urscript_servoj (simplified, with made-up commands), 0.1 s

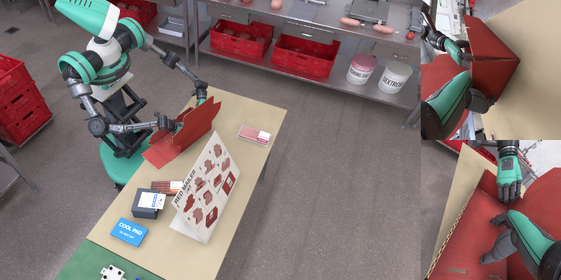R joints 49 23 -43 79 65 -68 -38, 553 -51 816, 2 2 -100, 37 93 2, 85, tips 10 -4 124, 20 95 127, 4 97 125, -13 100 121, -28 98 105. L joints 42 31 -37 81 76 -51 -101, 616 108 826, 68 -11 -72, 18 98 2, 4, tips 11 -40 122, 20 -59 123, 4 -60 123, -13 -59 121, -28 -62 109. Torso joints 249. Base. Camera 1260 -934 2119, -32 56 -77, 86 51 1
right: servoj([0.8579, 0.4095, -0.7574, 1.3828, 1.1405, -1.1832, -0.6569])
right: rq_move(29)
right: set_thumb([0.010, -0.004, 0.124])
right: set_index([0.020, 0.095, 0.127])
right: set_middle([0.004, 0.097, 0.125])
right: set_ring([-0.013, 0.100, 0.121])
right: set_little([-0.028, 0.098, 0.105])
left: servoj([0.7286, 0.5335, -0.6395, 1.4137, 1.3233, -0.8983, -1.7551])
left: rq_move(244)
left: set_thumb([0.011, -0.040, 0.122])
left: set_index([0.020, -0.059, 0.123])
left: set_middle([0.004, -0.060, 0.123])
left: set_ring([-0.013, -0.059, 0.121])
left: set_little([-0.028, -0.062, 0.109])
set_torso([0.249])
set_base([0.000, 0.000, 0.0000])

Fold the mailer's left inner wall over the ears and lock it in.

right: servoj([0.8535, 0.3975, -0.7570, 1.3479, 1.1518, -1.1691, -0.6834])
right: rq_move(33)
right: set_thumb([0.015, 0.000, 0.125])
right: set_index([0.021, 0.100, 0.125])
right: set_middle([0.004, 0.098, 0.125])
right: set_little([-0.028, 0.101, 0.105])
left: servoj([0.7086, 0.5091, -0.6292, 1.3358, 1.3899, -0.8807, -1.8986])
left: rq_move(255)
left: set_thumb([0.017, -0.060, 0.114])
left: set_index([0.020, -0.052, 0.121])
left: set_middle([0.004, -0.058, 0.123])
left: set_ring([-0.013, -0.057, 0.120])
set_torso([0.247])
